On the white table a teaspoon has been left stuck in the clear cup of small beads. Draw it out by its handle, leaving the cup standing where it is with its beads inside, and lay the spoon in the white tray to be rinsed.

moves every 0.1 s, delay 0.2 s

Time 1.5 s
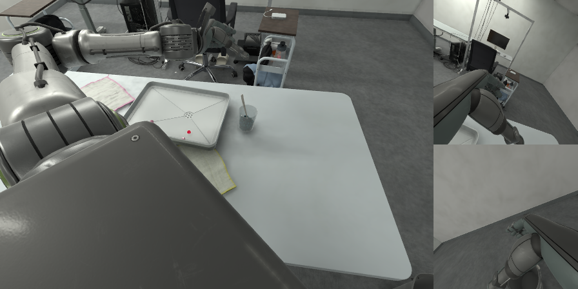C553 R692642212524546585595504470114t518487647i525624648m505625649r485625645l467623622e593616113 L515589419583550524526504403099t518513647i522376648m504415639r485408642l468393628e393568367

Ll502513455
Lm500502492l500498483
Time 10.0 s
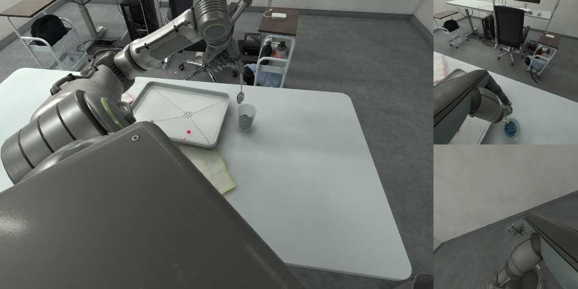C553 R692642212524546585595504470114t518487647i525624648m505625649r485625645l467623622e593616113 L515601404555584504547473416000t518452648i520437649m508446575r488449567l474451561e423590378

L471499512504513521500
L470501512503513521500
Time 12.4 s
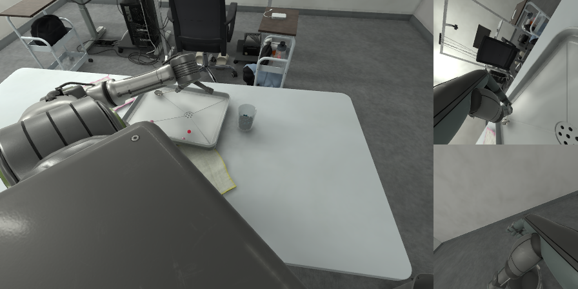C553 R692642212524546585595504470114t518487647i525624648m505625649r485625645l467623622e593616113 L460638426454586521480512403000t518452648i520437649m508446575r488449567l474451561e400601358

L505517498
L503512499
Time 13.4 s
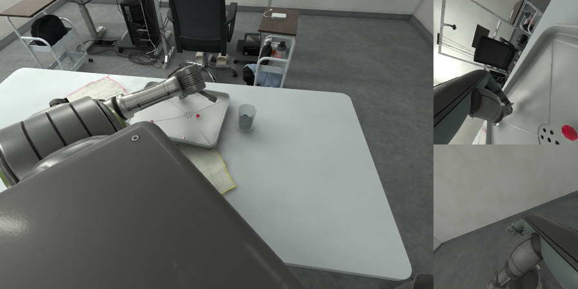C553 R692642212524546585595504470114t518487647i525624648m505625649r485625645l467623622e593616113 L463645425454586521480513403000t518452648i520437649m508446575r488449567l474451561e405612353

Lt502492497i501507498
Lt500497499i500502499
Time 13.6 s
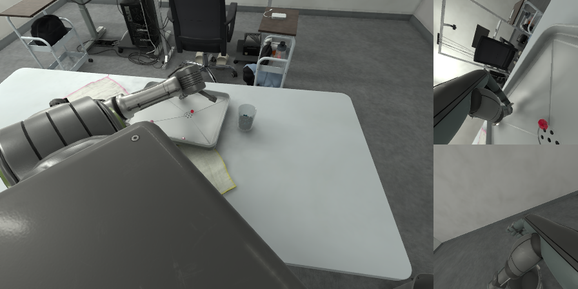C553 R692642212524546585595504470114t518487647i525624648m505625649r485625645l467623622e593616113 L463645425454586521480513403000t518452648i520437649m508446575r488449567l474451561e404612353

Lt500501500i500500499
Li500500499
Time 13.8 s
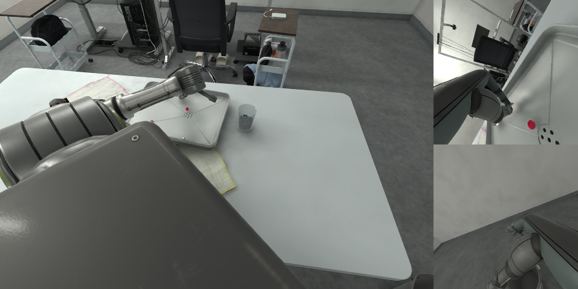C553 R692642212524546585595504470114t518487647i525624648m505625649r485625645l467623622e593616113 L463645425454586521480513403000t518452648i520437649m508446575r488449567l474451561e404612353

Lt500501500i500499500
Lt500501500
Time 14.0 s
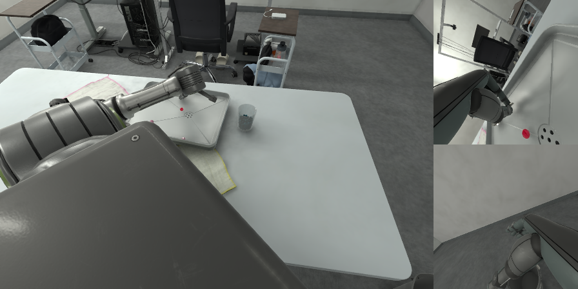C553 R692642212524546585595504470114t518487647i525624648m505625649r485625645l467623622e593616113 L463645425454586521480513403000t518454648i519436649m508446575r488449567l474451561e404612353

Lt500503500i499497500
Lt500507500i499493500m500502503r500502503l500501502
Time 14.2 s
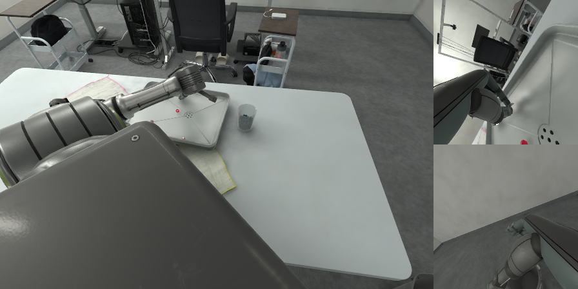C553 R692642212524546585595504470114t518487647i525624648m505625649r485625645l467623622e593616113 L463645425454586521480513403000t518454648i519436649m508446575r488449567l474451561e404612353

Lt500509500i499490500m500501504r500503504l500501504
Lt500511500i499488500m500502509r500502508l501503505
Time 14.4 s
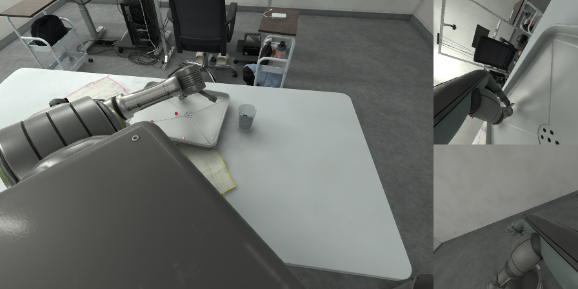C553 R692642212524546585595504470114t518487647i525624648m505625649r485625645l467623622e593616113 L463645425454586521480513403000t518456648i519435649m508446575r488449567l474451561e404612353

Lt500511500i499488500m500500506r500501506l501502506
Lt500511500i499488500r500501505l501500504
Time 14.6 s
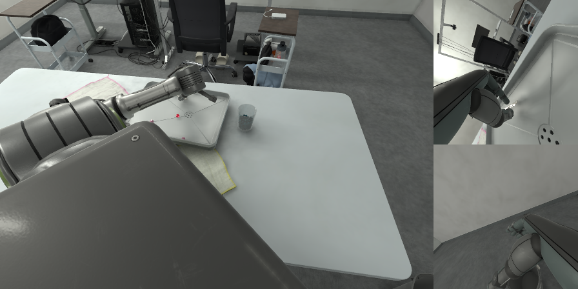C553 R692642212524546585595504470114t518487647i525624648m505625649r485625645l467623622e593616113 L463645425454586521480513403006t518462648i519428649m508447578r488451570l474452563e404612353

Lm500500503r500500502l500500504
Lm500500503r500500503
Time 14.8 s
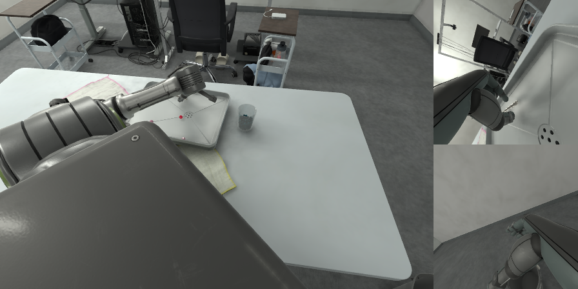C553 R692642212524546585595504470114t518487647i525624648m505625649r485625645l467623622e593616113 L463645425454586521480513403017t518469648i518420649m508448583r488452575l474454567e404612353

hold
Lm500500503l501500501
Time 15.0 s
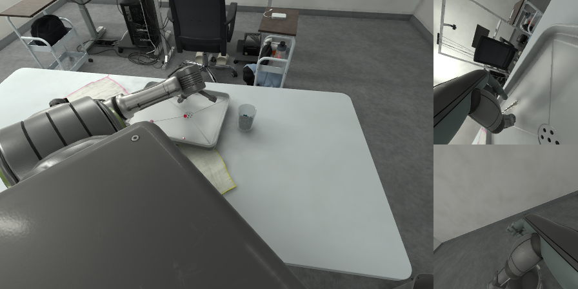C553 R692642212524546585595504470114t518487647i525624648m505625649r485625645l467623622e593616113 L463645425454586521480513403024t518473648i518415649m508448584r488452576l474453569e404612353

hold
hold
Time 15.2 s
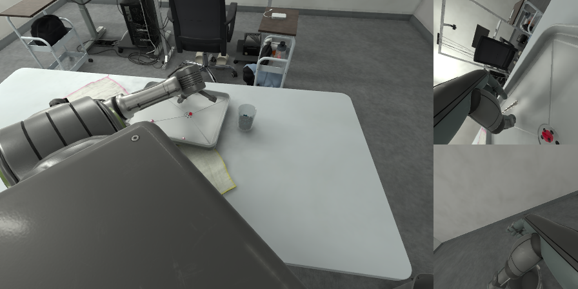C553 R692642212524546585595504470114t518487647i525624648m505625649r485625645l467623622e593616113 L463645425454586521480513403025t518474648i518414649m508448586r488452578l474454570e404612353

hold
hold
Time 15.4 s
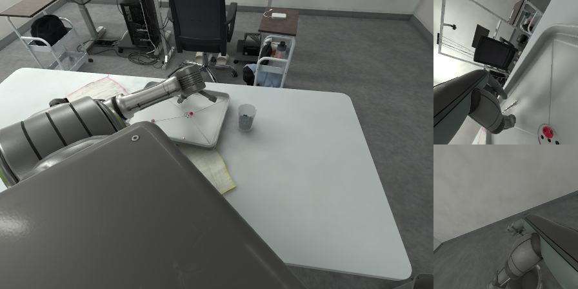C553 R692642212524546585595504470114t518487647i525624648m505625649r485625645l467623622e593616113 L463645425454586521480513403026t518474648i518414649m508448588r488452578l475453570e404612353

hold
L500494498
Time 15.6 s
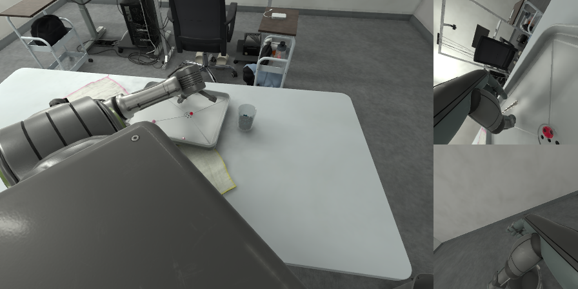C553 R692642212524546585595504470114t518487647i525624648m505625649r485625645l467623622e593616113 L463645425454586521480513403026t518474648i518414649m508448588r488452578l475453570e404612353

L500487497
L502477495
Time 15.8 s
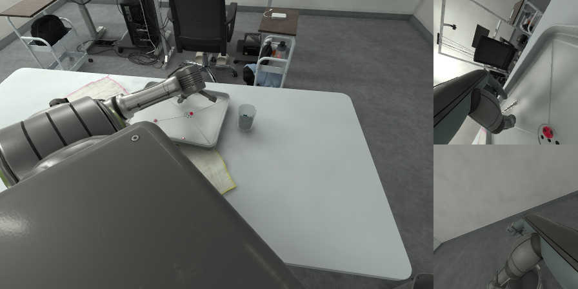C553 R692642212524546585595504470114t518487647i525624648m505625649r485625645l467623622e593616113 L463645425454586521480513403026t518474648i518414649m508448588r488452578l475453570e404612353

L503468493500500499500
L505458489
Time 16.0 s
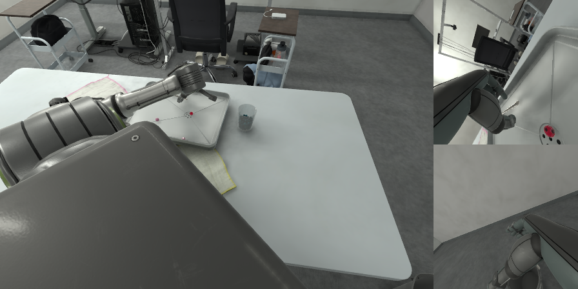C553 R692642212524546585595504470114t518487647i525624648m505625649r485625645l467623622e593616113 L463643425454586521480513403026t518474648i518414649m508448588r488452578l475453570e404611354

L506451486
L506447481
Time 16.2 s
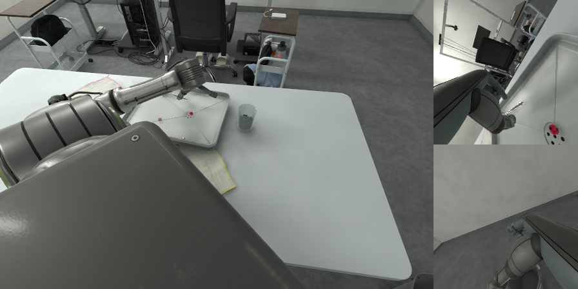C553 R692642212524546585595504470114t518487647i525624648m505625649r485625645l467623622e593616113 L464638424454586521480513403026t518474648i518414649m508448588r488452578l475453570e404608356

L506448478
L506453478
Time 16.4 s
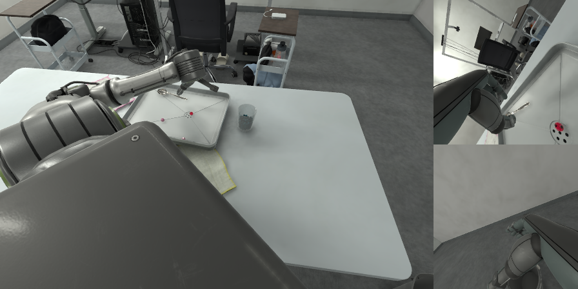C553 R692642212524546585595504470114t518487647i525624648m505625649r485625645l467623622e593616113 L465630421455587521480513403026t518474648i518414649m508448588r488452578l475453570e403602359

L505461479
L503470483
